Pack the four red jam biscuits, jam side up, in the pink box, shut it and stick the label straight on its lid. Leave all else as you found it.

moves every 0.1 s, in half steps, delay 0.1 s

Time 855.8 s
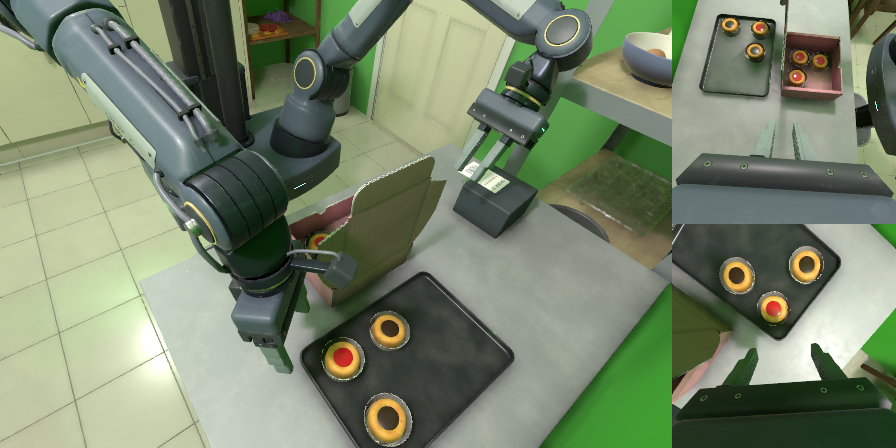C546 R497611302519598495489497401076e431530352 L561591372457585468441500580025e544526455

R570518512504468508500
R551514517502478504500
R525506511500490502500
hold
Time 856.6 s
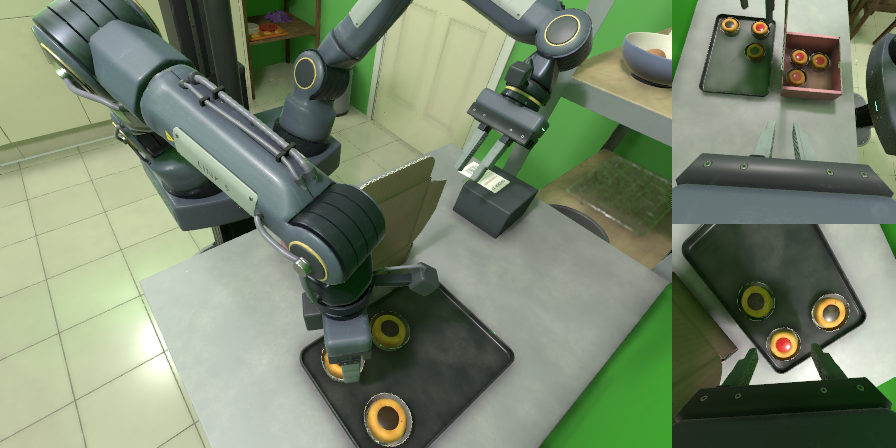C546 R511615304514599501508500400076e441537349 L561591372457584468441500580025e544526455

R502498504500530500500
R500498506500538498500
R500500506500540498500
R502498504500538500500
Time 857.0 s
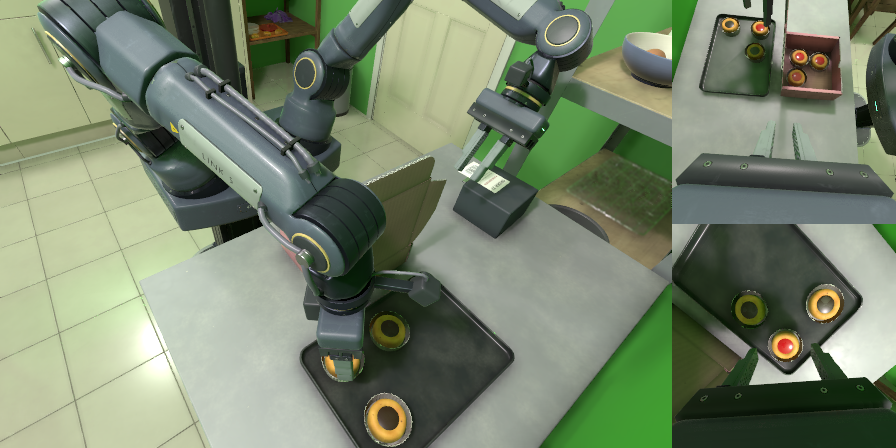C546 R511615305514599498481500402076e442535352 L561591372457584468441500580025e544526455

R500498502500530500500
R500498504500522500500
hold
hold
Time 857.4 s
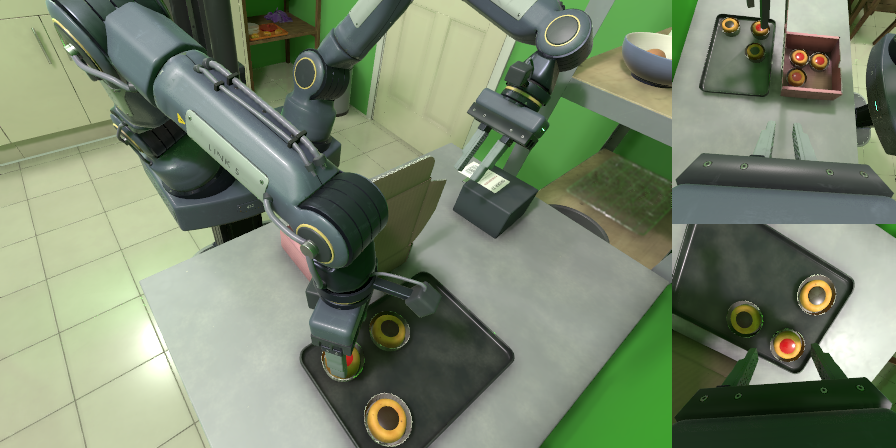C546 R512615306513599495465500406076e444534353 L561591372457584468441500580025e544526455

hold
R498498500500490500500
R496498500500476500500
R494500500500466500500
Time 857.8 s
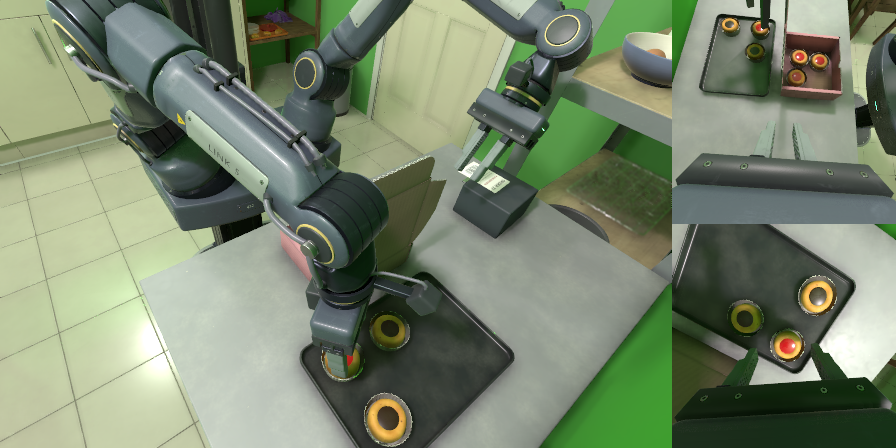C546 R511615305513599497473500404076e443534352 L561591372457584468441500580025e544526455

R494498500500460500500
R494498502500456500500
R492498502500456500500
R494498502500466500500
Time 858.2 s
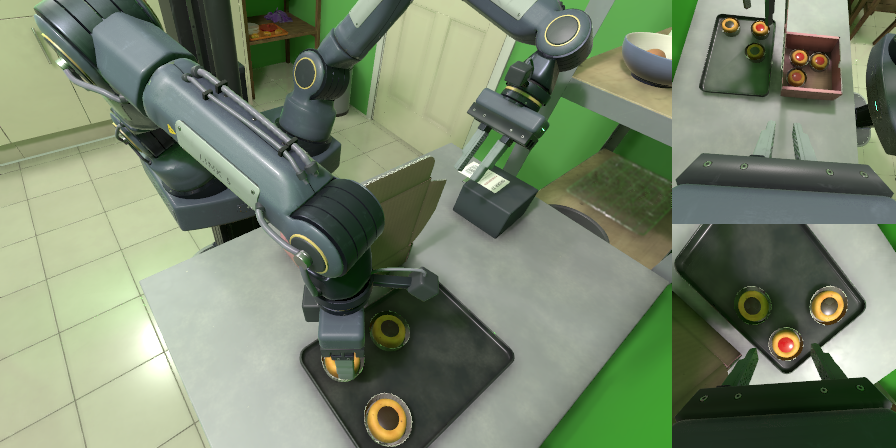C546 R510615305514599501505500400076e441536350 L561591372457584468441500580025e544526455

R496498500500476500500
R498498500500488500500
R498498502500496500500
hold
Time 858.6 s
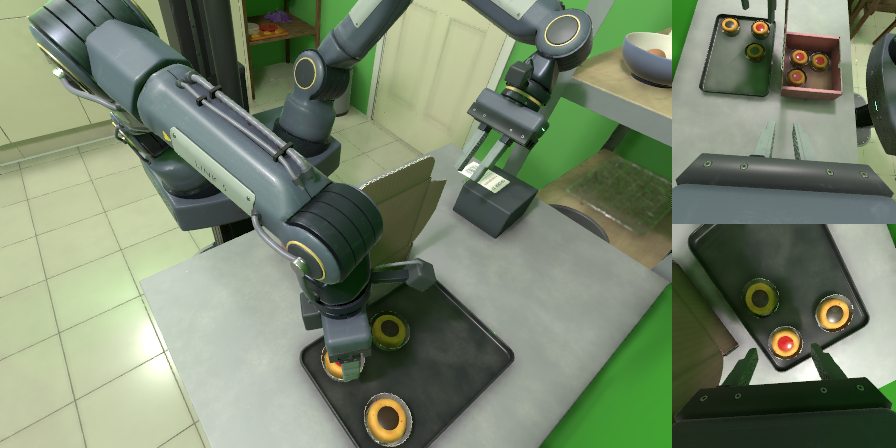C546 R510615305513599503516500401076e441537349 L561591372457584468441500580025e544526455

hold
R500522500
R500546500
R500552500
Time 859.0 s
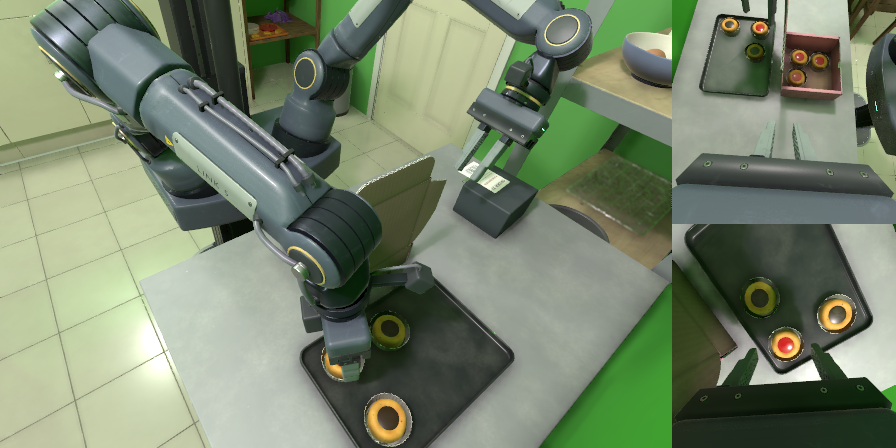C546 R510620305513599503516500401076e441538347 L561591372457584468441500580025e544526455

R500544500
R498524500
hold
R498498502
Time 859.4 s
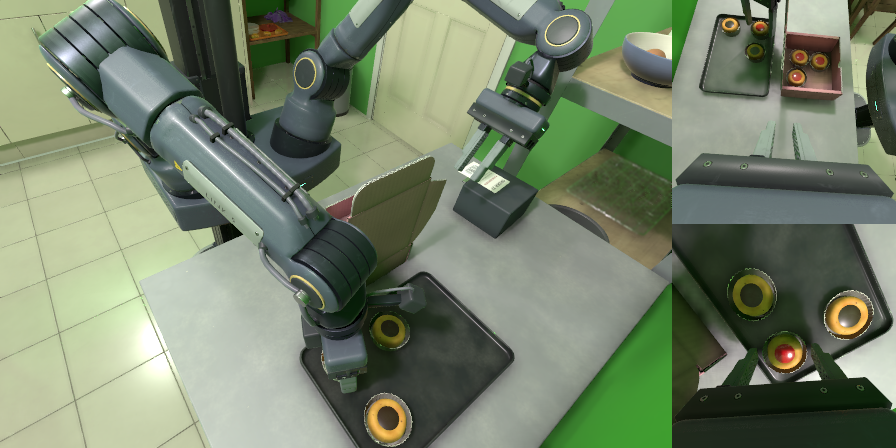C546 R510626305513599503516500401076e442540346 L561591372457584468441500580025e544526455

R500498502498500498482
hold
R498498502500500500500
hold
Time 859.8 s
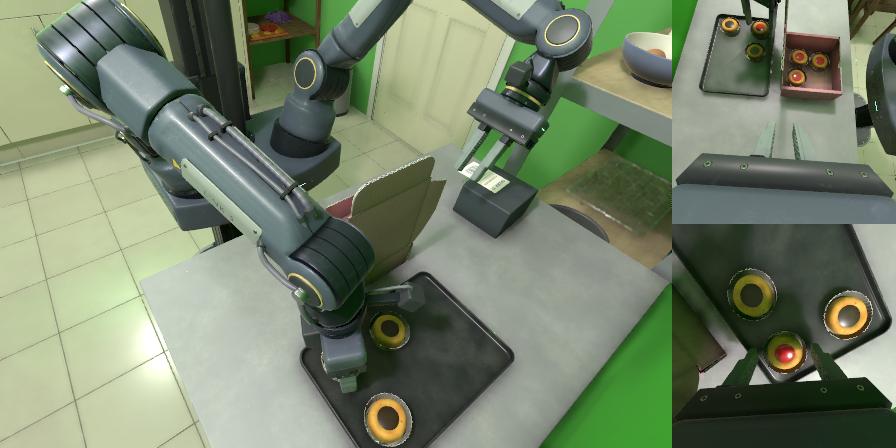C546 R510626305514599502516500401066e442540346 L561591372457584468441500580025e544526455

hold
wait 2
R500498500500500500496
hold
R498498502
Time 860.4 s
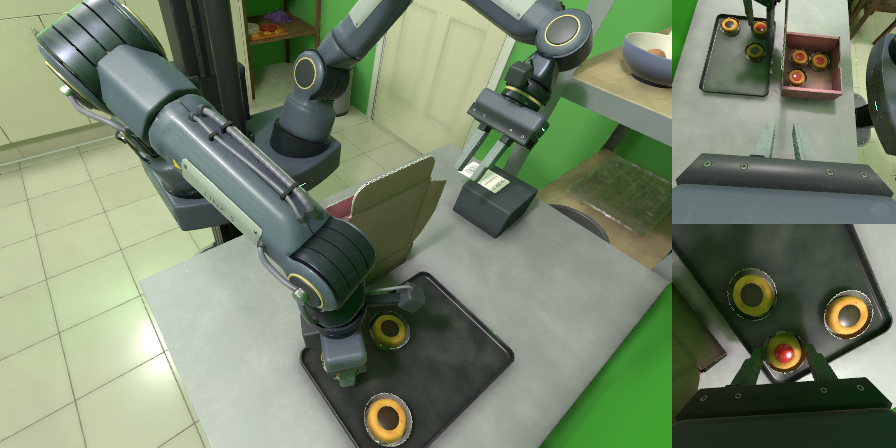C546 R510626305514599502516500401060e442540346 L561591372457584468441500580025e544526455

hold
R498494502
R500474500
R496450500
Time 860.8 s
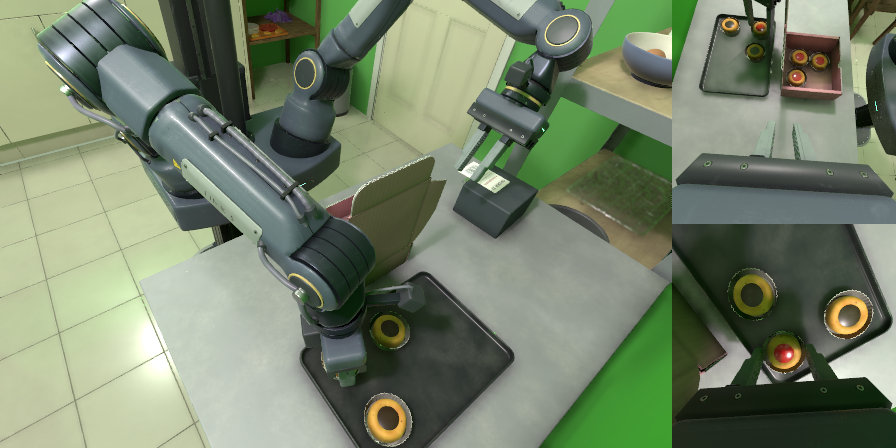C546 R510625305513599502516500401060e442539347 L561591372457584468441500580025e544526455

R476434495500502500500
R452430490500506500500
R426446490500508500500
R416468504500508500500
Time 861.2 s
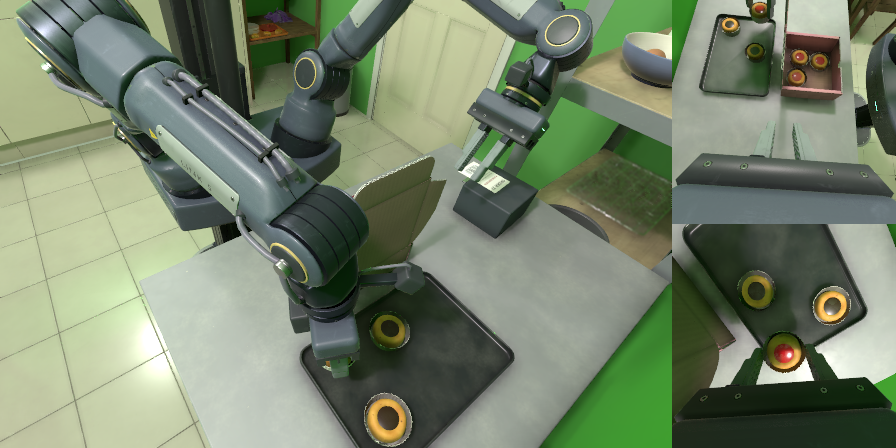C546 R503612303514599501513500401060e434533350 L561591372457584468441500580025e544526455

R416480532500510500500
R429488562500512500500
R444494581502512500500
R457496588502510500500
